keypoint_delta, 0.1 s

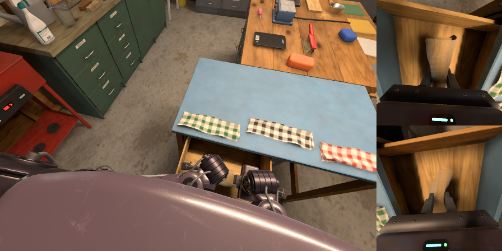R 207 641 120, 5 98 18, -26 19 -95, 26. L 83 641 158, 5 98 19, 25 -19 95, 30. Base. Camera 1517, 0 86 52, 100 0 0

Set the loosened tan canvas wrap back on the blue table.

R500499501498502493501499506 L500500499499501493501498505 B500500500
